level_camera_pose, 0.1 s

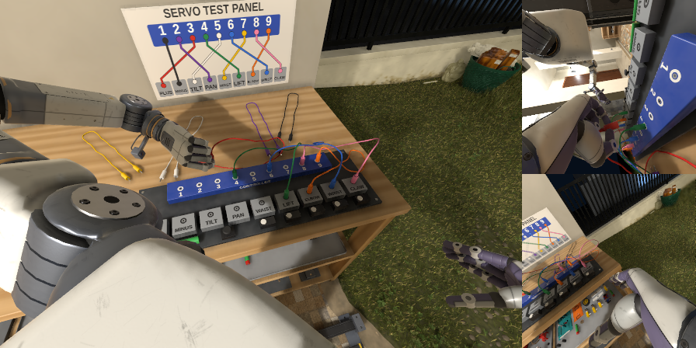R 351 421 120, -76 53 37, 51 15 85, 96, tips 15 -12 123, 21 106 124, 4 106 125, -13 107 122, -28 104 102. L -118 411 395, 83 51 23, -33 13 93, 2, tips 17 -34 106, 19 -57 108, 7 -45 62, -10 -43 56, -22 -42 50. Base. Head 40 50. Camera 527, 0 77 64, 100 0 0
R588605280424553537551515585096t500500500i500500500m500500500r500500500l500500500 L470603349583551523467513593002t500500500i500500500m500500500r500500500l500500500 B500500500 E500500

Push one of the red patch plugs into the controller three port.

L471608348588543521474506596000t501493497i501507497l501500500 E499500
